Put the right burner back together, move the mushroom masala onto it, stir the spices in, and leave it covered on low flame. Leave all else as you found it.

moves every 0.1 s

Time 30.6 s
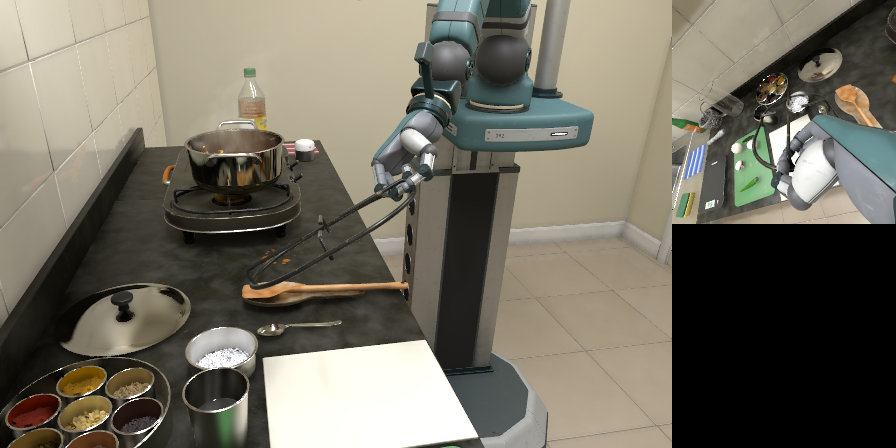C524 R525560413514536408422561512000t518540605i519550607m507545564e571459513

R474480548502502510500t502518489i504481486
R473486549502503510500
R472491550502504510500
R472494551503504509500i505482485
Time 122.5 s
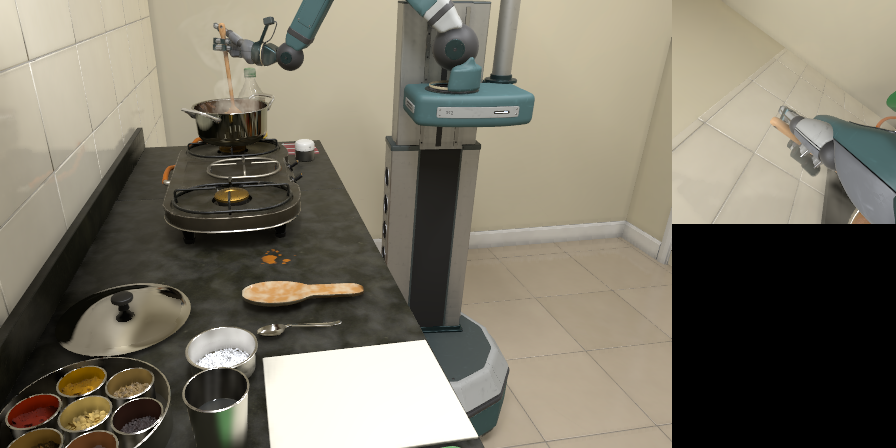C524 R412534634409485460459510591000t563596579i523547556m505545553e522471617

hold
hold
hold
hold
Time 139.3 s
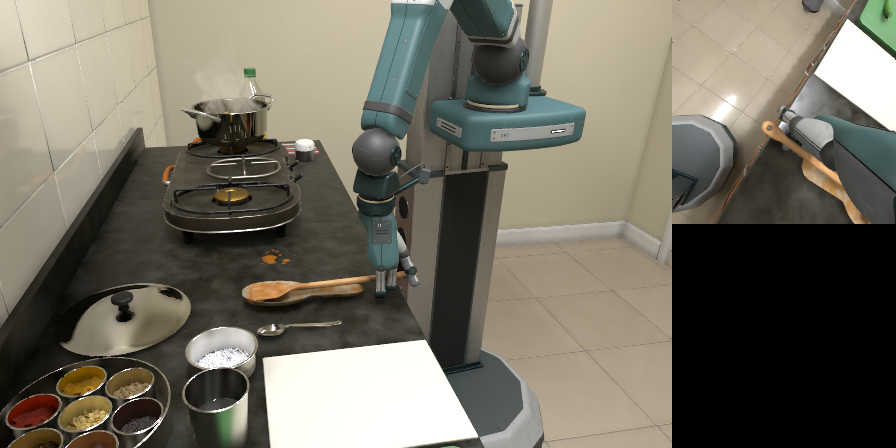C524 R522617468502577563502563423000t565595580i521578615m505592621e547485496

Ri500500503m499506502
Ri500502503m499508502
Ri500503503m498510501
Ri500504503m498513500
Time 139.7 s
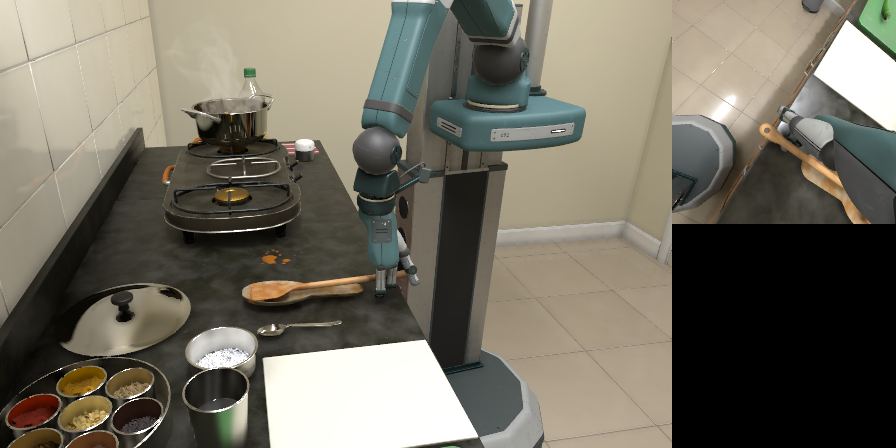C524 R523616468502577563502563422000t565595580i521579618m505593623e547484496

Ri500504502m498516499
Ri500505502m498518498
Ri500505502m498518498
Ri500505502m498518498
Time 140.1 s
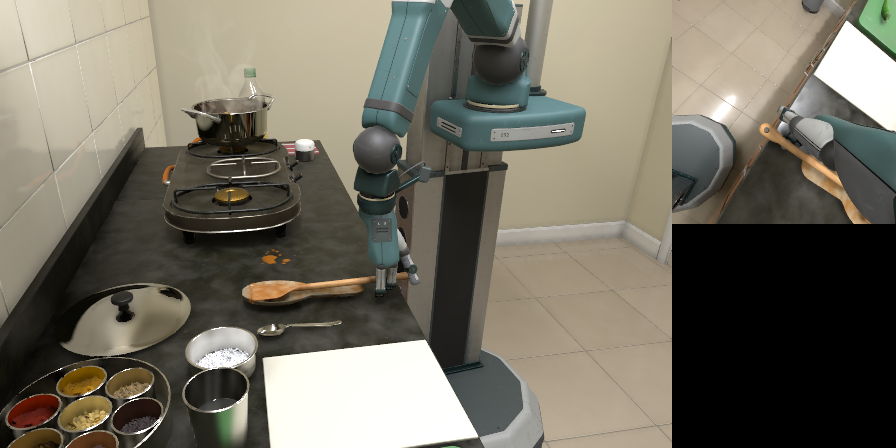C524 R523616468502578563502563422000t565595580i521585621m504595623e547484496

Ri500505501m499518498
Ri500505501
Ri500505501m500518497
Ri500505501
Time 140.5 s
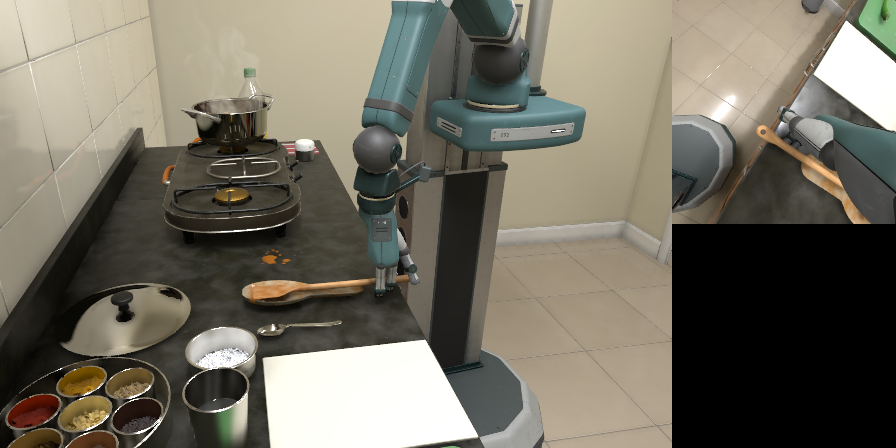C524 R522616468502578563502563422000t565595580i521592623m504596623e547484496

Ri500505501
Ri500505500m500516498
Ri499506500m500514499
Ri499509499m501511500
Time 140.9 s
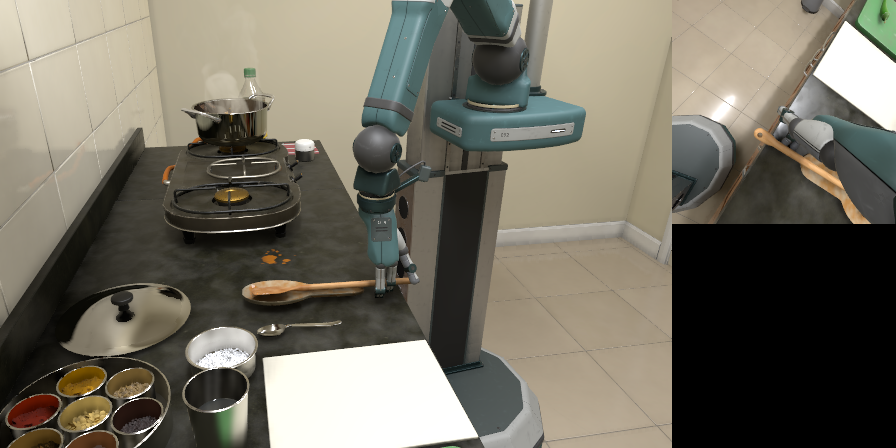C524 R522616468502578563502563422000t565595580i521594624m504598622e547484496

R501502498i498511498m501509501
R502494493501499499500i498514497m501507501
R503484487501498499500i498517495m500505502
R503468486501497500500i500512496m500503502
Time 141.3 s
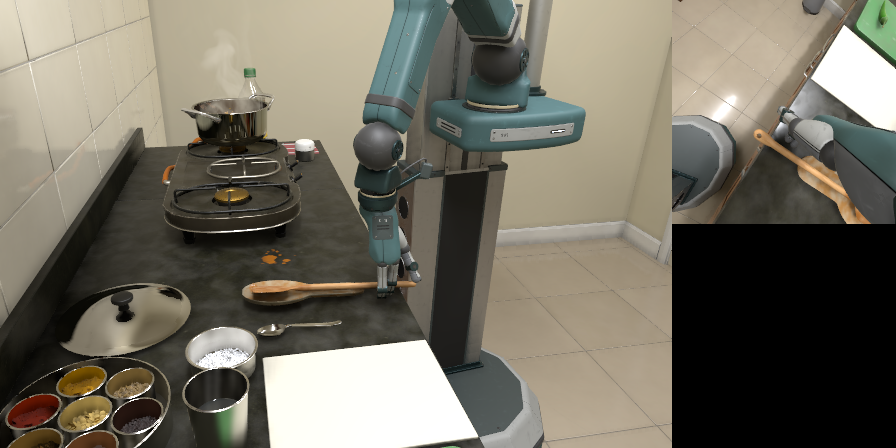C524 R523613465501577563503563423000t565595580i519607622m505605623e549483496

R500456489500499500500i501498502m499502502
R491455492498506502500i502493504
R482463493495513504500
R473478494493519505500i501494503
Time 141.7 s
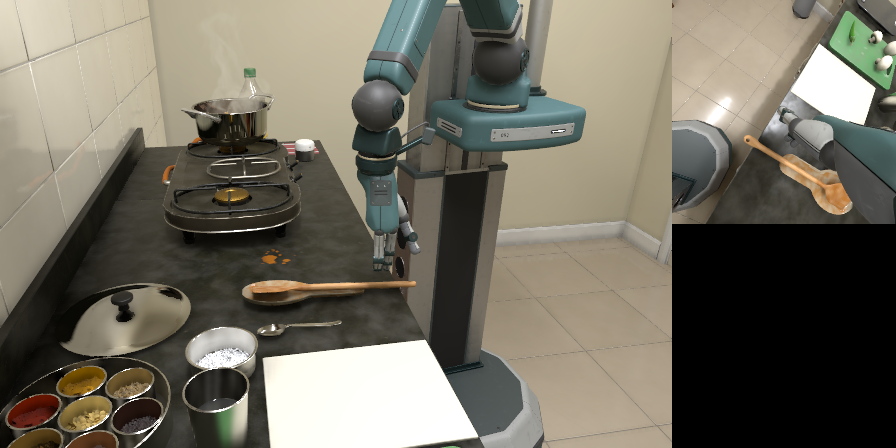C524 R520596461503580561496561421000t565595580i521605624m504607625e553474502

R468491497492523506500i500497501
R465499498491524506500i500500501
R465501498490524506500i500503499
R466502499490524506500i500502500
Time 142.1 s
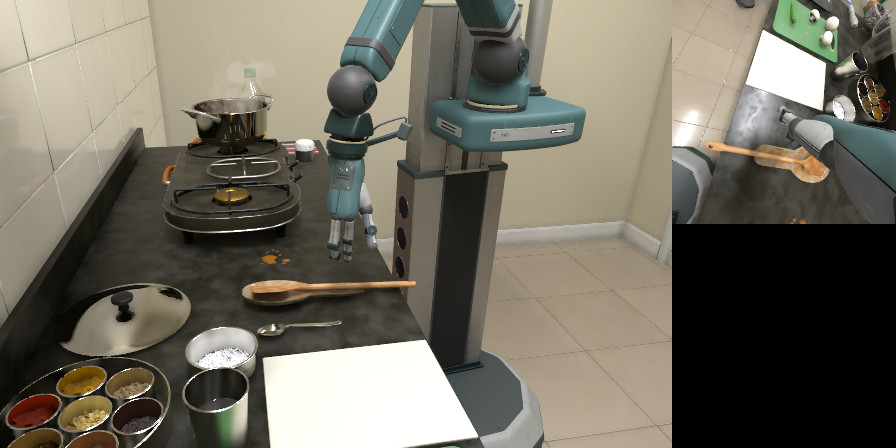C524 R507594460515587547465549420000t565595580i521604625m504607625e549473506

R466503500489524506500i500502499
R465503500489523506500
R464503500488523505500
R464503500488523505500i500500501
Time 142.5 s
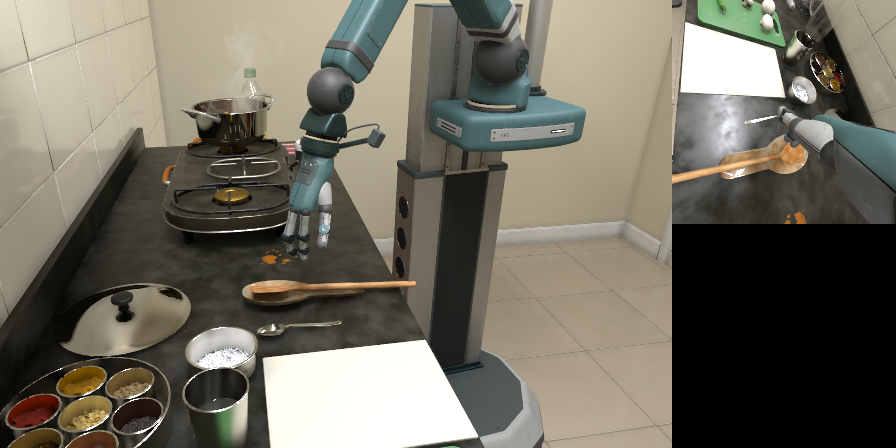C524 R493596459521594527436534431000t565595580i521605624m504607625e545475509

R464503500487523505500i500498501
R464503500486522505500i500499500
R464503500486522505500i500501500
R464503500485521505500
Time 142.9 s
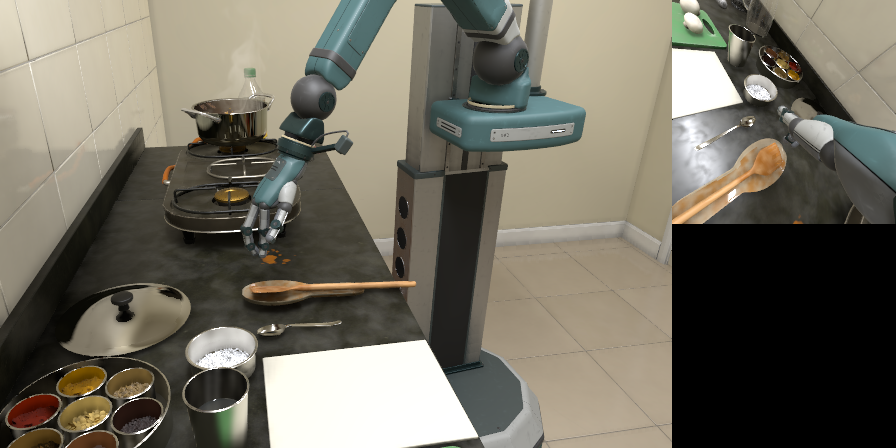C524 R478597458519598502415518451000t565595580i521602626m504607625e540477511

R464503500485521505500i500504499
R464504501484521504500
R463504500483520504500
R463504500482520504500
